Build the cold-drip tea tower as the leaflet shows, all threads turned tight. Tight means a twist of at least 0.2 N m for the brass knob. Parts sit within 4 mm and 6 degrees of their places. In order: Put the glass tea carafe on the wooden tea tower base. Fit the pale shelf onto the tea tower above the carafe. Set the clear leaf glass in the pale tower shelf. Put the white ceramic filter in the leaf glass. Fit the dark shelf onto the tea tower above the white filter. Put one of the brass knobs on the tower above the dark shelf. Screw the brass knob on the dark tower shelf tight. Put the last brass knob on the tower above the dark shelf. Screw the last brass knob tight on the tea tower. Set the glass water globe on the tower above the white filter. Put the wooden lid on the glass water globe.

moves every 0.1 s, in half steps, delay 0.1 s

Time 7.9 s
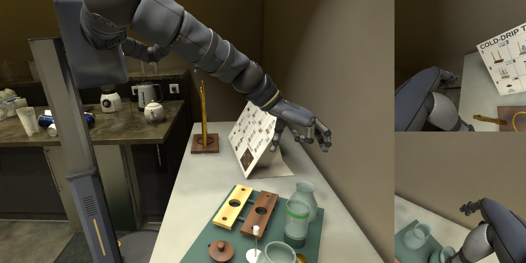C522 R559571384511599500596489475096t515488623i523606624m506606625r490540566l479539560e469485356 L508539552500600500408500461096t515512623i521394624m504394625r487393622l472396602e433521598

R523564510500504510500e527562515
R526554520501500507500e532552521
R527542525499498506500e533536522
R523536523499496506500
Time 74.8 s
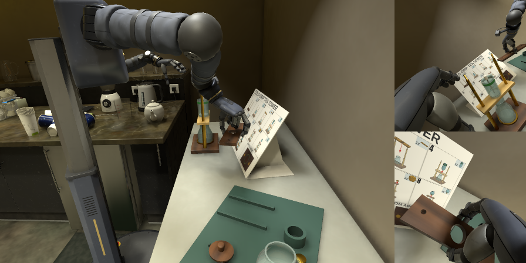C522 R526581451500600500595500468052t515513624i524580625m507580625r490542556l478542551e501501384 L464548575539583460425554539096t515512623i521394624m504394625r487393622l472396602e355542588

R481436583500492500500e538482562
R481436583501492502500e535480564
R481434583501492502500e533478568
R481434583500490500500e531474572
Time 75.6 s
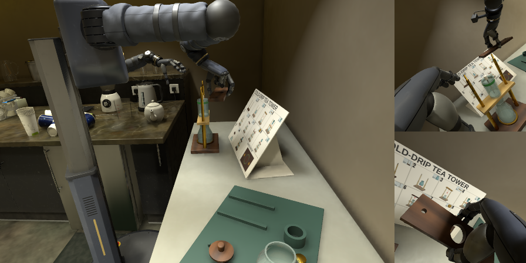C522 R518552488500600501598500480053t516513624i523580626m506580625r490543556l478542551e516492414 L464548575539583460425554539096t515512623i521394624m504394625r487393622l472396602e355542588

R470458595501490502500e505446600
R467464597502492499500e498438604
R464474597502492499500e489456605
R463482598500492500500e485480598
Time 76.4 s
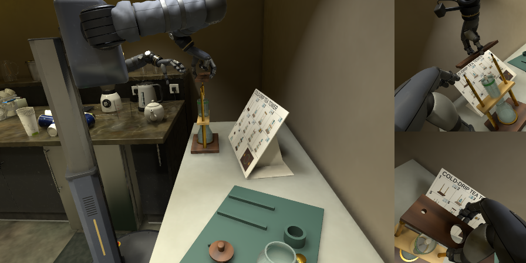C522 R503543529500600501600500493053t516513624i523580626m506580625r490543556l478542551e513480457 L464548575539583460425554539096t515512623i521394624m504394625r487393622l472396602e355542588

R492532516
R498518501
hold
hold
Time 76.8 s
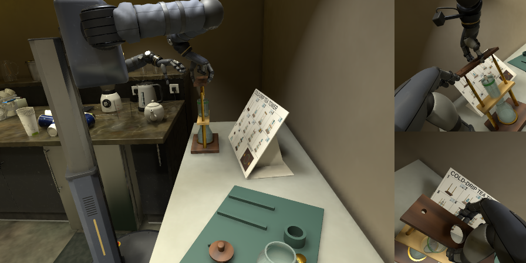C522 R501548533500600501600500494053t515513624i523580626m506580625r490543556l478542551e511484463 L464548575539583460425554539096t515512623i521394624m504394625r487393622l472396602e355542588

hold
R501504502
R503506500499498498500
R503508498
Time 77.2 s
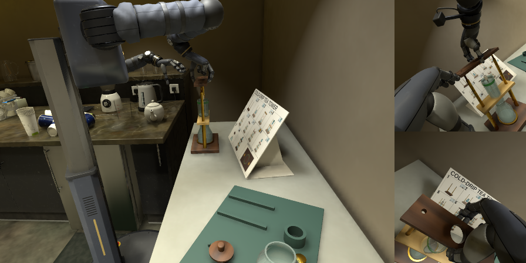C522 R501548533500600501600500494053t515513624i523580626m506580625r490543556l478542551e511484463 L464548575539583460425554539096t515512623i521394624m504394625r487393622l472396602e355542588

R502510499
R500508500
R498504501
Rt500523496i500488498
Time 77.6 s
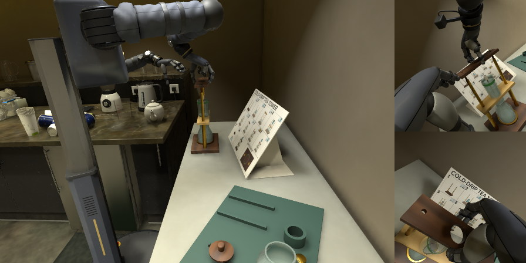C522 R502549533501600501600499495053t515512624i523580626m506580625r490543556l478542551e511485463 L464548575539583460425554539096t515512623i521394624m504394625r487393622l472396602e355542588

R497502500
hold
R499500496
R500500497
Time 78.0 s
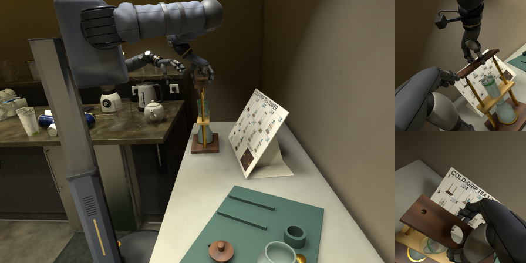C522 R501549533501600501600499495052t515512624i524580625m506580625r490543556l478542551e511485463 L464548575539583460425554539096t515512623i521394624m504394625r487393622l472396602e355542588

R502502499
hold
R501506502
hold
R500504500
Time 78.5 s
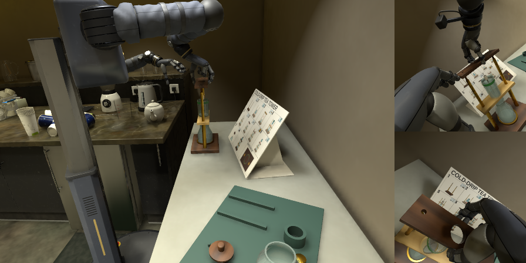C522 R502550533501600501600499494052t515512624i524580625m506580625r490543556l478542551e511485463 L464548575539583460425554539096t515512623i521394624m504394625r487393622l472396602e355542588

hold
hold
R500516500
R500530500498500501500
R500530500
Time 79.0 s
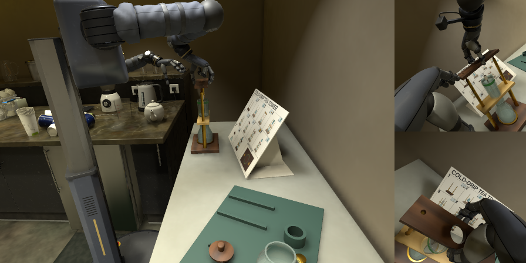C522 R502551533501600501600499494052t515512624i524580625m506580625r490543556l478542551e511486463 L464548575539583460425554539096t515512623i521394624m504394625r487393622l472396602e355542588

R500522500500500500500
R499514498
Rt502523497
hold
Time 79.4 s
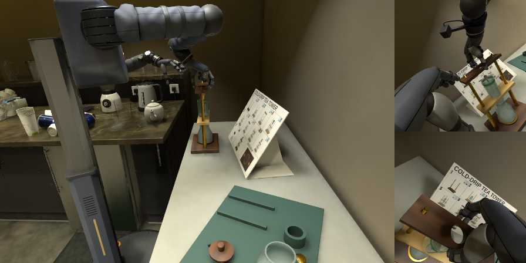C522 R502556533501600500600499494052t514512624i524580625m506580625r490543556l478542551e511489464 L464548575539583460425554539096t515512623i521394624m504394625r487393622l472396602e355542588

hold
Rt501517498i499491499m500492499
Rt500506500i500497500m500497500
Rt500499500i500501500m500501500
Rt500498500i500502500m500502500
Rt500497500i500503500m500503500
Rt500496500i500504500m500504500
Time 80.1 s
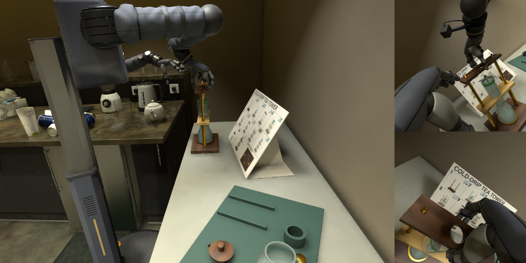C522 R501556533501600500600500494056t515510624i524582625m506582625r490543556l478542551e511489464 L464548575539583460425554539096t515512623i521394624m504394625r487393622l472396602e355542588

Rt500496500i500505500m500504500r500498503l500499504
Rt500498500m500503500r500499503l500499503
Rr500498506l501498506
Rr500499504l501499503
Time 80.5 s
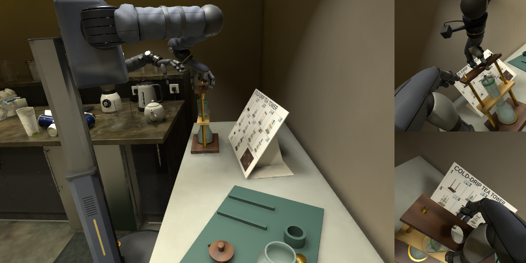C522 R501556533501600500600500494065t515506624i524587625m506586625r490542558l478541553e511489464 L464548575539583460425554539096t515512623i521394624m504394625r487393622l472396602e355542588

Rl500500503
Rr500500502l500500502
Rr500500502
R502498499r500500502
R502476496500502500500r500500502l501500501e500476497
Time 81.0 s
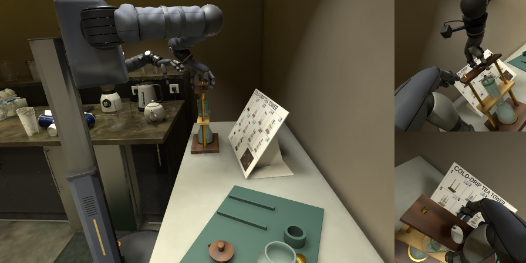C522 R501556533501600500600500494066t515506624i524587625m506587625r490541564l478539558e511489464 L464548575539583460425554539096t515512623i521394624m504394625r487393622l472396602e355542588

R500454487
R498450456500502500500
R501460423500504500500t500504500i499495500m500496500
R507476403500508500500t500505500m500495500e521464420
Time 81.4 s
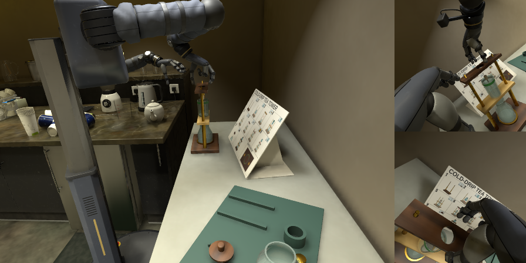C522 R501548529501600500600499493066t515506624i524587625m506587625r490541565l479539559e512484460 L464548575539583460425554539096t515512623i521394624m504394625r487393622l472396602e355543588

R514494395498508501500i500495500m500495500e514456418
R520512396498508501500t500504500i500495500m500495500e512474412
R523526400498508501500t500504500e511498405
R529536404498510501500t500504500e507512405
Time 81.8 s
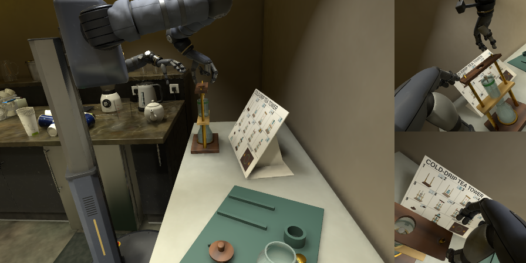C522 R504545507501600501599500487055t515511624i524581625m506581626r490541565l479539559e516477442 L464548574539583460425554539096t515512623i521394624m504394625r487393622l472396602e355543588

R531542407498510501500t500505500i500497500m500497499e501518410
R532548408500508500500t500501500i500499500m500499500e495520410
R535552412500508500500
R536552413499508498500t500499500i500501500m500501500
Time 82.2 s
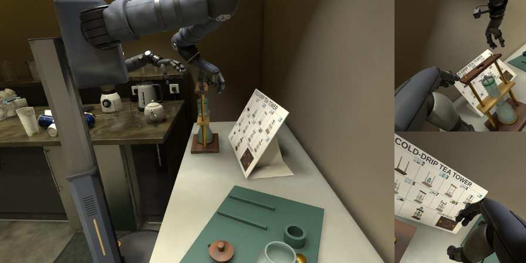C522 R511554486500600501598500481046t515516624i524577625m506577625r490541565l479539559e516481421 L464548575539583460425554539096t515512623i521394624m504394625r487393622l472396602e355542588

R537552415499508498500
R537554415500508500500
R539554413500508500500
R538552412500510500500
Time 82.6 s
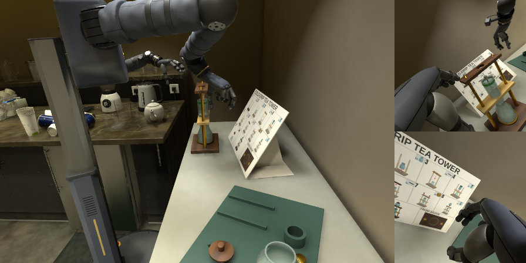C522 R519565468500600501597500475048t515515625i524578625m506578625r490541565l479539559e512487401 L464548575539583460425554539096t515512623i521394624m504394625r487393622l472396602e355542588

R535548412500510500500
R534546410500508500500
R532544408499508498500e445528426
R530542405499508498500e442522429
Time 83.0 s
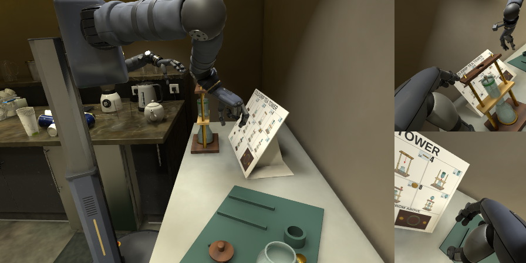C522 R527575448500600501595500469048t515515625i524578625m506578625r490541565l479539559e503491384 L464548575539583460425554539096t515512623i521394624m504394625r487393622l472396602e355542588

R529540404500508500500
R527538405500508500500
R526538403500510500500
R526536403499510498500
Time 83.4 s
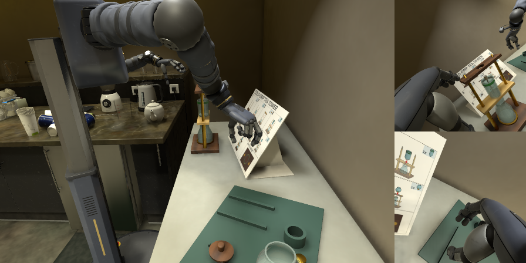C522 R534584428500600500593500463048t515515625i524578625m506578625r490541565l479539559e491495370 L464548575539583460425554539096t515512623i521394624m504394625r487393622l472396602e355542588

R523536403499508498500
R523536403500508500500
R522536401500508500500
R522536401500508500500
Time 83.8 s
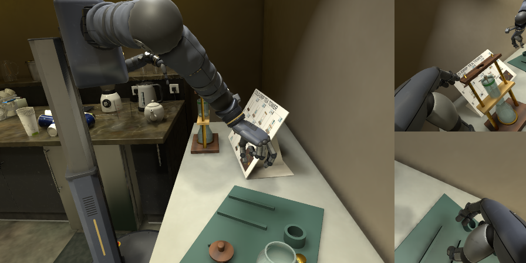C522 R539592406500600500590500457048t515515625i524578625m506578625r490541565l479539559e481495363 L464548575539583460425554539096t515512623i521394624m504394625r487393622l472396602e355542588

R522536401500508500500
R523538403499508498500
R524538405499508498500
R524538405500508500500
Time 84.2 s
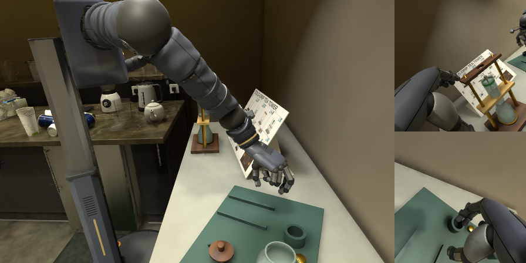C522 R544600385500600500588500452048t515515625i524578625m506578625r490541565l479539559e477495361 L464548575539583460425554539096t515512623i521394624m504394625r487393622l472396602e355542588

R524540405500508500500
R525540406500508500500
R525542412499506498500
R518546430499506498500
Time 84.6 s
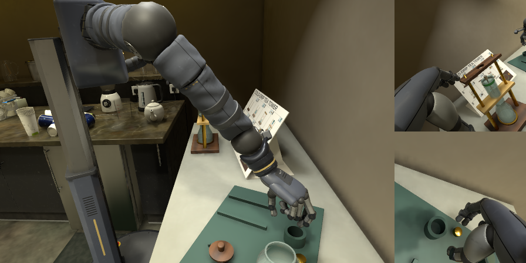C522 R550608364499600500585501447048t515515625i524578625m506578625r490541565l479539559e480498363 L464548575539583460425554539096t515512623i521394624m504394625r487393622l472396602e355542588

R513548452
R507530477
R502510493
hold
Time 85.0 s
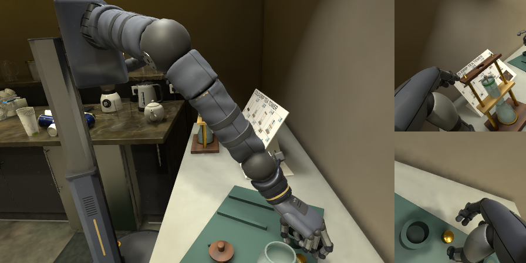C522 R553617353500600500583500445048t515515625i524578625m506578625r490541565l479539559e485504367 L465548575539583460425554539096t515512623i521394624m504394625r487393622l472396602e355542588

hold
R498518501498502501500t500504500i500496500m500496500
R500536500t500506500i500498500m500498500
R501542502t500503500i500497500m500498500
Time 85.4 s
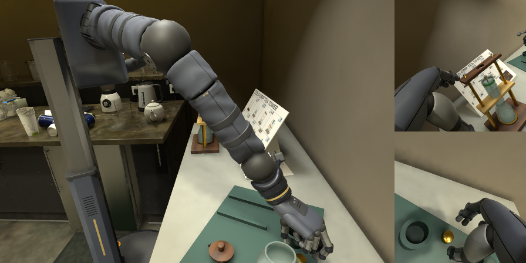C522 R553617353500600500583500444047t515516625i524577625m506577625r490541565l479539559e486505368 L464548575539583460425554539096t515512623i521394624m504394625r487393622l472396602e355542588

R501536502t500506499i500497500m500497500
R498532501t501512498i500493499m500494499r500500497l500500498
R498530501t500499500i501500500m500499500r500499501l500500501
R499518498i500502500l500500501
